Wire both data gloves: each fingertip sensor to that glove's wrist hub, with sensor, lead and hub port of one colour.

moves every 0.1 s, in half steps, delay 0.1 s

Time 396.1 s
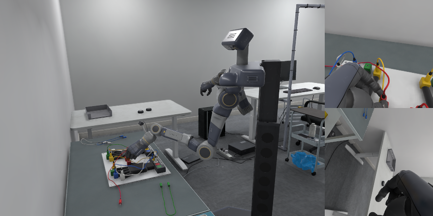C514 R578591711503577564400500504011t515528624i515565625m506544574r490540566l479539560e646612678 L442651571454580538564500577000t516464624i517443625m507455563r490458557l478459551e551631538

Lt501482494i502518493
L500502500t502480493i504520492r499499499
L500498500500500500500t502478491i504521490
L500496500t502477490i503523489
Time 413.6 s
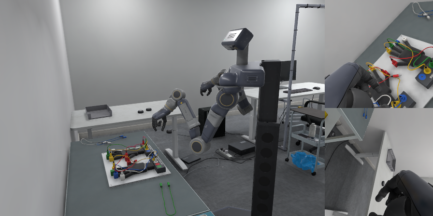C514 R578591711503577564400500504011t515528624i515565625m506544574r490540566l479539560e646612678 L487613579498600503600502505012t515472625i515433626m506456574r490460566l478461559e544627547

L478476439495514507500e484496458
L481474434492516509500e484494455
L483474430490516509500e486494451
L487474426490516509500e489492446
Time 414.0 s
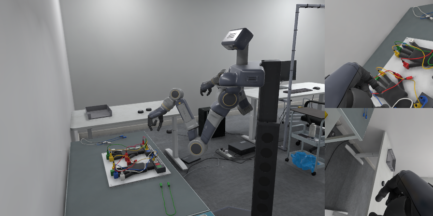C514 R578591711503577564400500504011t515528624i515565625m506544574r490540566l479539560e646612677 L482608565492600499599508493012t515472625i515433626m506456574r490460566l478461559e540625538

L492472422488518511500e493492442
L496472420485518511500e499492439
L502474421482516510500e505492439
L507476421481516512500e511492437
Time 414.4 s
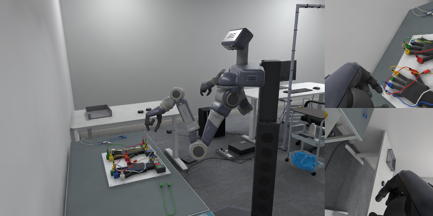C514 R578591711503577564400500504011t515528624i515565625m506544574r490540566l479539560e646612678 L480602548483598490597514479012t515472625i515433626m506456574r490460566l478461559e539624525

L513478421480518510500e516492437
L517478423478516509500e520490439
L521480428478516509500e526490442
L525482432477516507500e531490445
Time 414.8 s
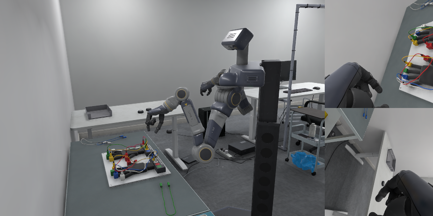C514 R578591711503577564400500504011t515528624i515565625m506544574r490540566l479539560e646612678 L482597531474594477592517464012t515472625i515433626m506456574r490460566l478461559e542622512

L529484436477514507500e535488450
L532488442477514504500e538490453
L531490448479512503500e539490457
L531490454480512502500e539490463
